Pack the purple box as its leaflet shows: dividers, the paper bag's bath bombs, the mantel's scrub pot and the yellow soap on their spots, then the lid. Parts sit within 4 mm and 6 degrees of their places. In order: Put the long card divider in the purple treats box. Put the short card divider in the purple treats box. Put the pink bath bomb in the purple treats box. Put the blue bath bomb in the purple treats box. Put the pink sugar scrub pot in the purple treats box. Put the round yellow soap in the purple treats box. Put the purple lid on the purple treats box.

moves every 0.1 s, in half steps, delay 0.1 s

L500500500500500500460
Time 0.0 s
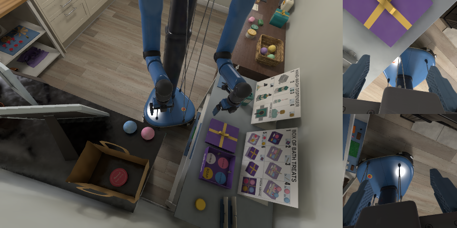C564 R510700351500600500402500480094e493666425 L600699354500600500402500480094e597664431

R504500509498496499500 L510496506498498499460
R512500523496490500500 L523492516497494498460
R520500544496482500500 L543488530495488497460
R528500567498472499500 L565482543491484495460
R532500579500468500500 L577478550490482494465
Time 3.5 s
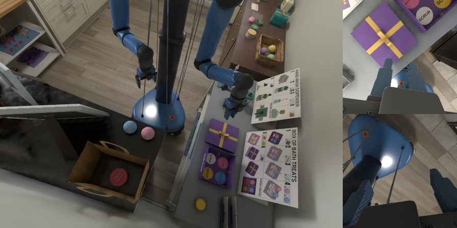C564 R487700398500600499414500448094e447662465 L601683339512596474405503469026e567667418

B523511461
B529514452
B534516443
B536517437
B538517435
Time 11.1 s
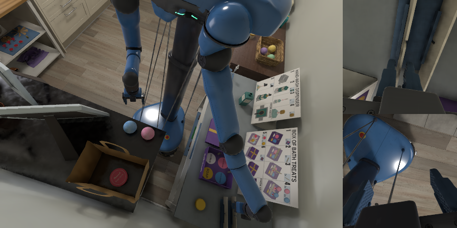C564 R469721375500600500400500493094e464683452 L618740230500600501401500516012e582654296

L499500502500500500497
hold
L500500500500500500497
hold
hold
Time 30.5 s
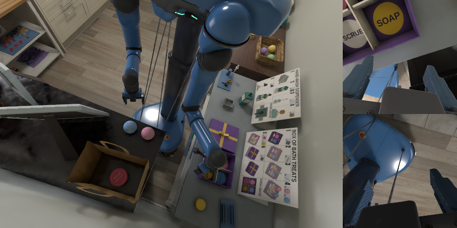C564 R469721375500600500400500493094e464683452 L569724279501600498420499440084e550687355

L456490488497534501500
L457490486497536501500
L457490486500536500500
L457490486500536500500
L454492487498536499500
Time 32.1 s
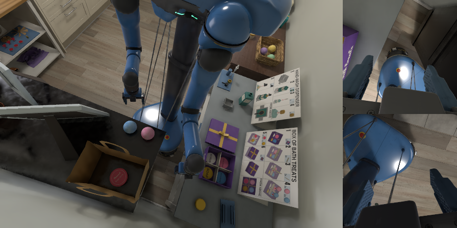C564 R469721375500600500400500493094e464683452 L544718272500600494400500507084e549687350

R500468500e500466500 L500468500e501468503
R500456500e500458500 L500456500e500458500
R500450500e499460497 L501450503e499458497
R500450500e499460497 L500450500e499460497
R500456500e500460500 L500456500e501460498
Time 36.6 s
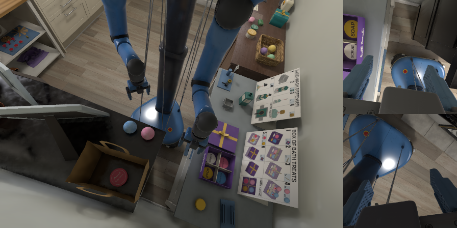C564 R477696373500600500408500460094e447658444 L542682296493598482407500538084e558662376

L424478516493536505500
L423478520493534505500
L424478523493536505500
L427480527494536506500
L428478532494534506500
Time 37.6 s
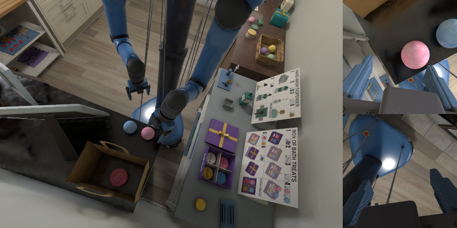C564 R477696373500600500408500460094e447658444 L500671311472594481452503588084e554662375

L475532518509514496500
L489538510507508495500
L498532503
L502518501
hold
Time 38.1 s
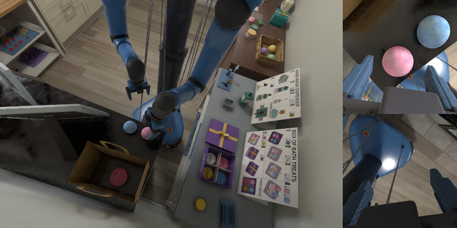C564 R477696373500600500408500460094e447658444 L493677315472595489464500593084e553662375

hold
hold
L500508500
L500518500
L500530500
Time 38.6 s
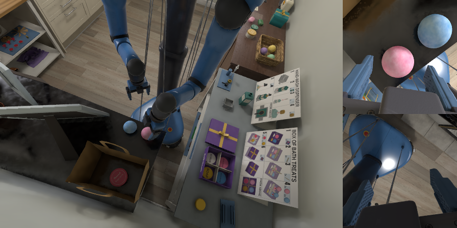C564 R477696373500600500408500460094e447658444 L493679315471595489464500593084e554662376

L500538500499498502500
L500538500
L502532501
L500520500
L500512500
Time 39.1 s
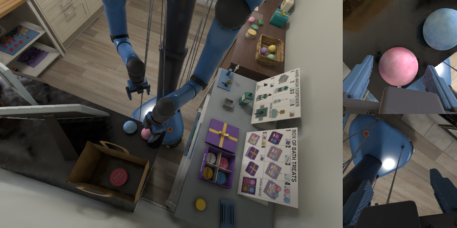C564 R477696373500600500408500460094e447658444 L493688315471595488463500593084e557662380

hold
hold
L500500500500500500494
hold
hold
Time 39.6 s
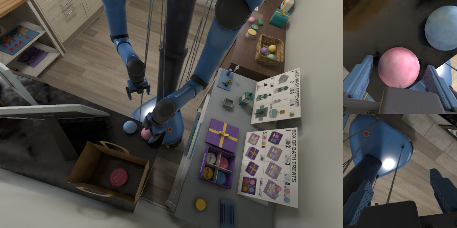C564 R477696373500600500408500460094e447658444 L493690315471595488463500593084e557662380

L500498500
L500498500500500500494
hold
L500500500500500500494
hold
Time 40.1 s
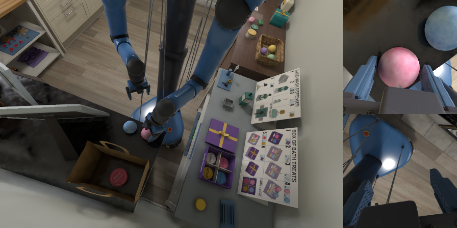C564 R477696373500600500408500460094e447658444 L493690315471595488463500593067e557662380

L500500500500500500494
hold
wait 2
L500490500500500500494
L502476501
L505454499500498500500
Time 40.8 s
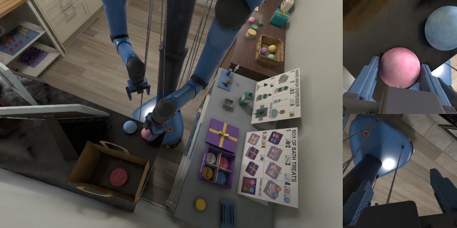C564 R477696373500600500408500460094e447658444 L493689315471595488463500593065e557662380

L516440496500494500500
L549462487501482498500
L585496478502472497500
L600514475502468497500
L603516475502466497500
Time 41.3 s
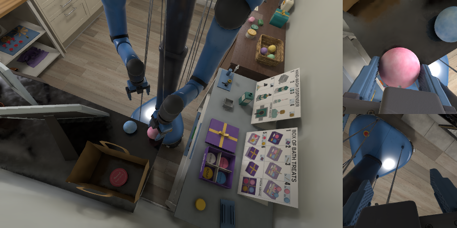C564 R477696373500600500408500460094e447658444 L504680312474595486451500587065e557662380

L603516475500464496500
L603516475500464496500
L600518475500464496500
L599520474500464496500
L598522476500464496500
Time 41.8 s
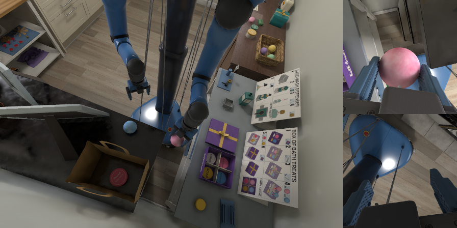C564 R477696373500600500408500460094e447658444 L532685305482596479425500567065e560662388

L596524478500464496500
L594526478502464497500
L591528479502464497500
L588530480500464496500
L585532482502464497500
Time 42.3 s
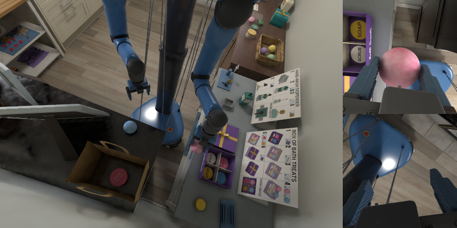C564 R477696373500600500408500460094e447658444 L558692299491597477407501538065e559662388

L582534483502464497500
L582536483502464497500
L579540484504464498500
L576542484504464498500
L576542484502464497500
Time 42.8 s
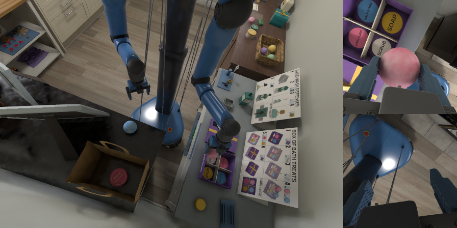C564 R477696373500600500408500460094e447658444 L581702295501598478400502504065e559662383

L574542485502464497500
L574540485504464498500
L574540485504464498500
L573542487502464497500
L572540489502464497500
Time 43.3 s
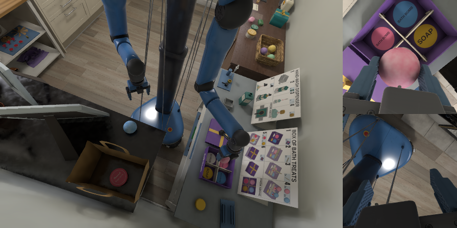C564 R477696373500600500408500460094e447658444 L602714291509598483405504471065e563662373

L557532489501472498500
L540522491501480498500
L521510496
hold
hold
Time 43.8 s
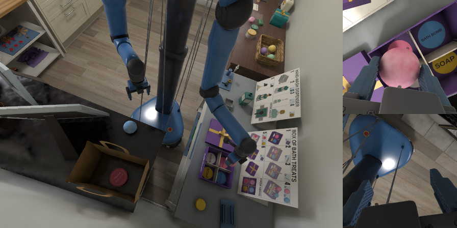C564 R478696373500600500408500460094e447658444 L615722288514598488414506450065e568660366

hold
L499508502
L501520503501498503500
L502532501
L501542498
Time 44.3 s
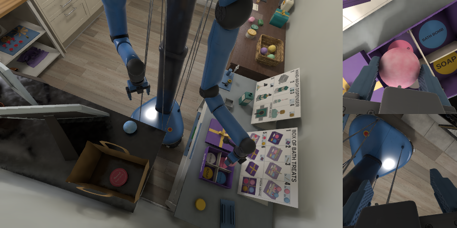C564 R477696373500600500408500460094e447658444 L615723289514598488414506450065e569660366

L499548502
L499550502
L499548502
L500544500
L500532500
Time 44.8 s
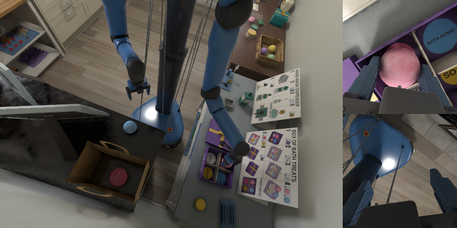C564 R477696373500600500408500460094e447658444 L615737289513598488414505449065e570660364

L500518500
L499508502
L499504502
L500502500
hold
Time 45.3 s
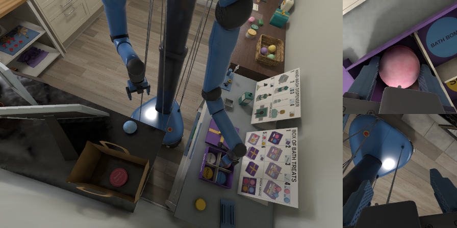C564 R477696373500600500408500460094e447658444 L615743289513598488414505449065e571659362

hold
hold
R479494492 L499500502500500500510
R455488483499500502500 L499498502500500500504
R430482473496500502500 L499488502
R411478466492500502500 L500476500
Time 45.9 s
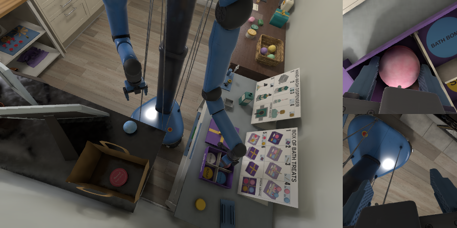C564 R473695371500600500408500460094e449658445 L615743289513598488414505449065e571659362

R402476461488500505500 L500454500
R399474459487500506500 L495436501500502500515
R399474459488500509500 L475430504500508500500
R399474459487502511500 L450434510500516500500
R398476464488502512500 L428442516499524502500
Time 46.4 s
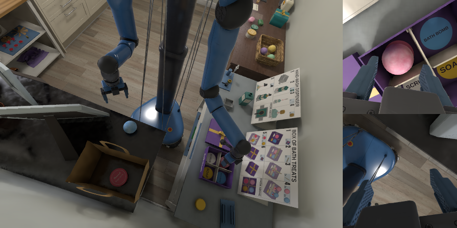C564 R447688361497599490408493460094e461660440 L613730289513598487413505452070e568661367

R399478471492500514500 L413450521499528502500
R403480480495500513500 L408454523499530502500
R407484492498502511500 L406454522499530502500
R413488507500502507500 L409456521499530502500
R417492519503500506500 L409456521498530503500
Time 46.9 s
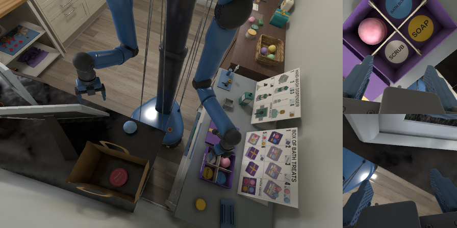C564 R420683354487598483409482462094e461662426 L590715294509598483403504475084e560662380

R422498531503500506500 L408454523498530503500
R425502544504502505500 L408454523499530502500
R429506558508502502500 L406456522499528502500
R432510569509500501500 L406458522498526503500
R436514578509500501500 L406458522498524503500
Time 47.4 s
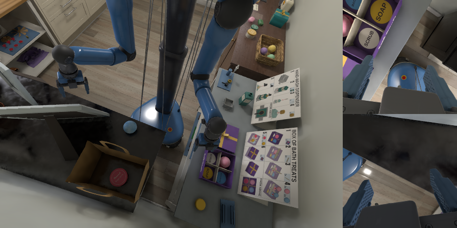C564 R399683364484598487410480462094e459662420 L565702300502598480400503503084e559662390

R441518586510502499500 L406460522501524503500
R441518588509502496500 L406462522501522503500
R440518590510500494500 L406462522499520502500
R445522590509500493500 L404462522499518502500
R454528587508500491500 L404464522501516503500
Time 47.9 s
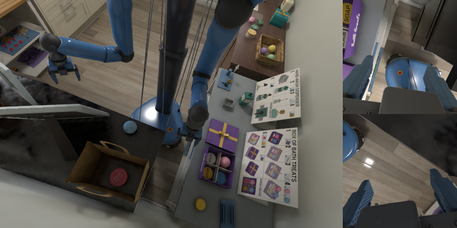C564 R381687387487599495409486461094e456662418 L539691306497598479403502524084e561662391

R467528571507500492500 L404466522501514503500
R481524552504500493500 L402466521501514503500
R492514525 L404468522499512502500
R499504506 L404468522498510503500
L401470523496510507500
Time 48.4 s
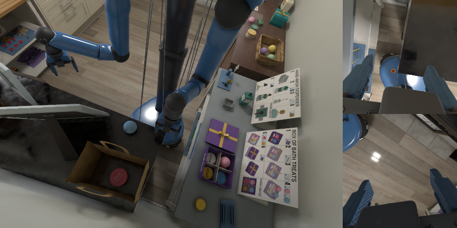C564 R374694404494600498409494460094e451662418 L513682313493597478407502536084e558662382

L399470522494508510500
L399470522494508510500
L399470522494508510500
L402470521497508510500
L409478521501508505500
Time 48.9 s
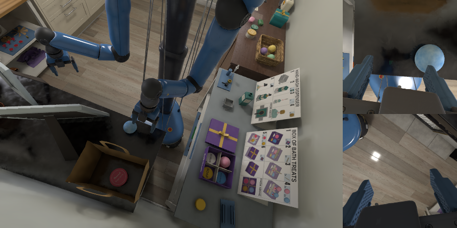C564 R374694404494600499408494460094e451662418 L486673319484595474410497544084e548661374

L434504517504506498500
L465528512508504491500
L487536506509502489500
L499532502505502491500
L502518501503500495500
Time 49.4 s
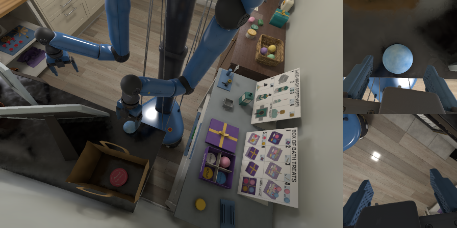C564 R373694403494600499408494460094e451662418 L471676322487597479412499548084e538659370

hold
hold
L500508500
L500518500
L501530498499500502500
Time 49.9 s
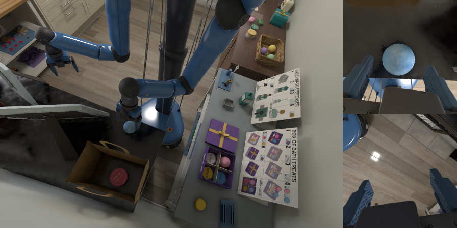C564 R374694403494600499408494460094e451662418 L471679323490597480412500548084e538659370

L501538498
L502538501
L502532501
L500522500
L500512500
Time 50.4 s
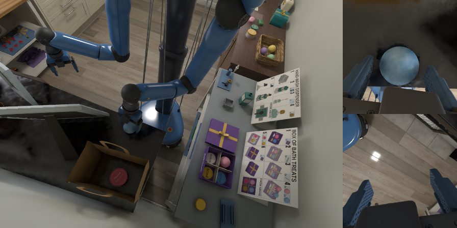C564 R374694403494600499408494460094e451662418 L471688322489597480412500548084e541660372

hold
hold
L500500500502500501494
hold
hold
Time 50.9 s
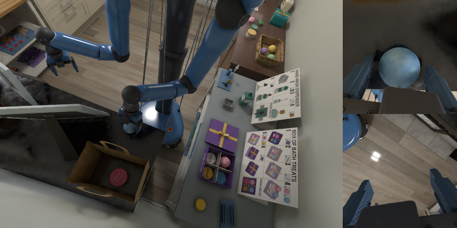C564 R374694403494600499408494460094e451662418 L471690322489597480412499547084e542660373

hold
L500498500498500499494
hold
L499500502500500500494
hold
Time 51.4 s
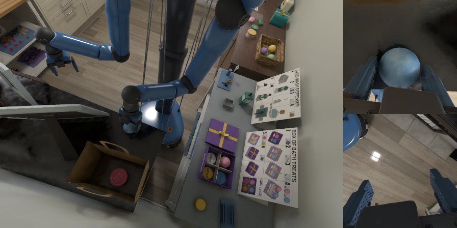C564 R374694403494600499408494460094e451662418 L471690322489597480412500548072e542660373

L500500500500500500494
hold
hold
hold
L502490501500500500494
L502476501
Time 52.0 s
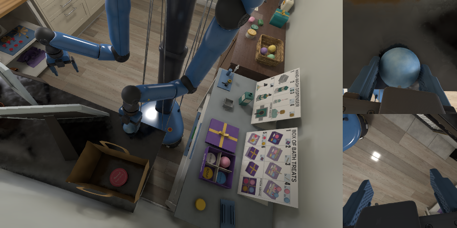C564 R374694404494600499408494460094e451662418 L471690322489597480412500547064e542660373

L504452498500498500500
L510438494500494500500
L529458487502482501500
L548486477502472501500
L560500473501466503500
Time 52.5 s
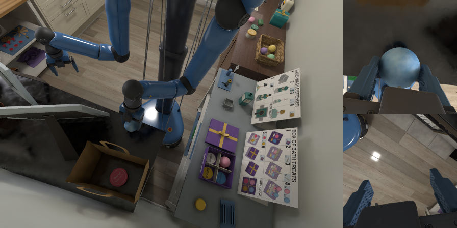C564 R373694404494600499408494460094e451662418 L475679320490597480408499539064e540659371

L560504473501464503500
L560504473499464502500
L560502473498464503500
L560504473500464504500
L560504473501464503500
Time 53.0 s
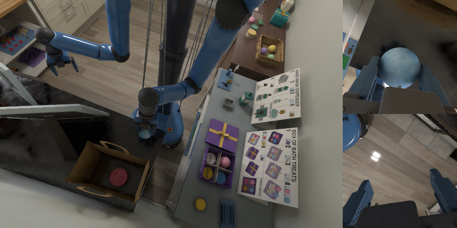C564 R374694403494600499408494460094e451662418 L492680313494597477400495505064e547661373

L560504473499464502500
L560502473499466502500
L559502474501466503500
L559504474501464503500
L560504473501464503500
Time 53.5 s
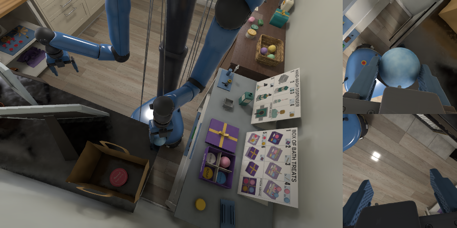C564 R374694403494600499408494460094e451662418 L509681305499597477405492471064e552662374

L560504473502464501500
L561504475500464500500
L562506474500466500500
L564508475502466501500
L564510475504464500500
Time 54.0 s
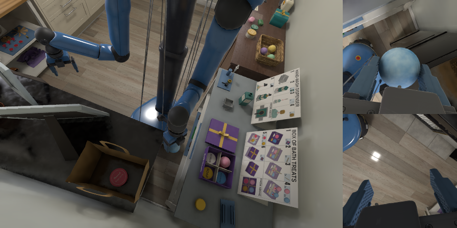C564 R374694403494600499408494460094e451662418 L526683297505598479420492441064e555662374

L566514474504464500500
L569518473505464499500
L571522474505464499500
L572524472503464499500
L572528472500466500500
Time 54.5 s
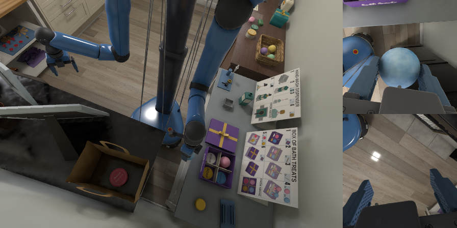C564 R374694403494600499408494460094e451662418 L545689290511599487446495416064e556661370

L576530473499466502500
L577534471499464502500
L580536470499464502500
L580540470499464502500
L582542471500464500500
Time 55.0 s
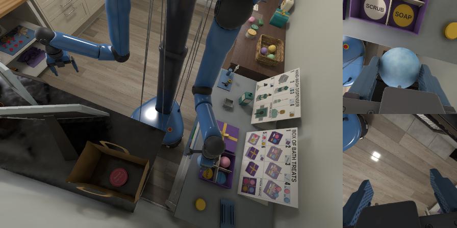C564 R374694403494600499408494460094e451662418 L567698282512599491477494403064e559661365

L583544470500466500500
L583546470497466501500
L583546470497464501500
L583544470497464501500
L583544470497466501500
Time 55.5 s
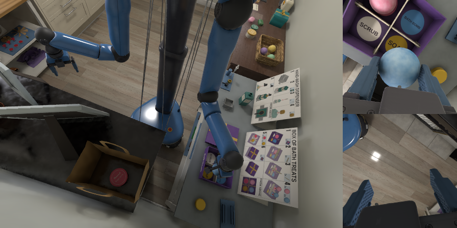C564 R374694403494600499408494460094e451662418 L590712274513599496512494401064e565658356

L580544470499466502500
L564534475500472500500
L542522483498482499500
L521510492498490499500
L505500499
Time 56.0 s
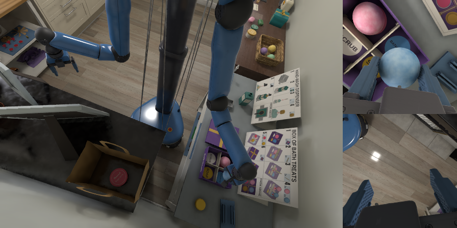C564 R374694403494600499408494460094e451662418 L608722268513599499536494407064e573652344

hold
hold
L500508500500502500500
L501520498
L501534498
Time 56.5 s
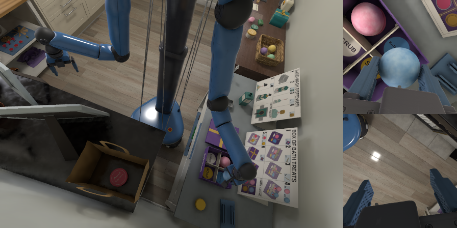C564 R374694404494600499408494460094e451662418 L608723268513599498536493407064e573652343

L500544500
L500548500
L500548500
L500548500
L500544500
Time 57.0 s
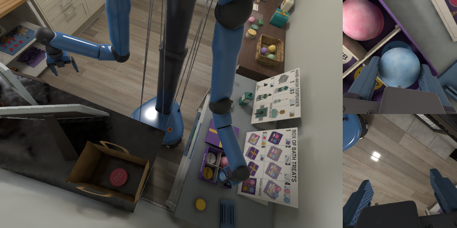C564 R374694403494600499408494460094e451662418 L608736268513599499536494407064e575650339

L500532500
L500518500
L500508500
L500504500
L500502500
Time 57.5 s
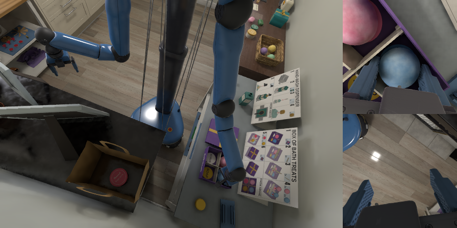C564 R374694403494600499408494460094e451662418 L608743267513599498536494407064e576647335

hold
L499500502499500502500
hold
hold
L499500502500500500510
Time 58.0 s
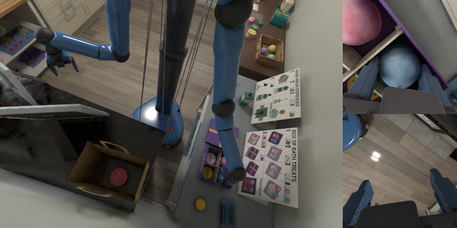C564 R374694403494600499408494460094e451662418 L608743267513599498536493407064e577647335

L499500502500500500504
hold
L500500500
hold
hold
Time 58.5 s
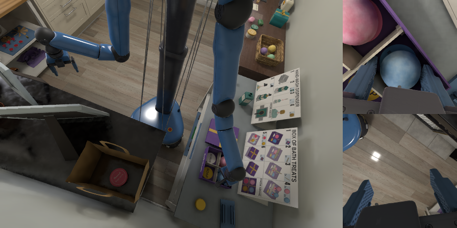C564 R374694403494600499408494460094e451662418 L608744268513599498536493407068e576647335

L500498500
L500488500
L500476500
L500452500
L496432500500500500514
